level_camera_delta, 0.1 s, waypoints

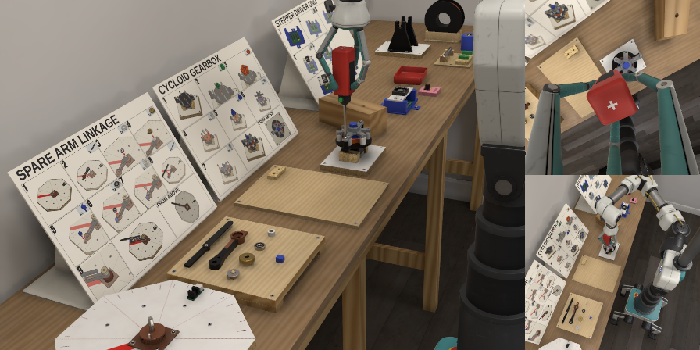R 165 558 1559, -3 100 5, 100 3 3, 36, tips 0 -31 197, 34 4 199, -3 9 196. Camera 770, -3 44 90, 100 6 0

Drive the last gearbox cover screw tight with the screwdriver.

R500499501499502500486t502540486i446478476m503471491
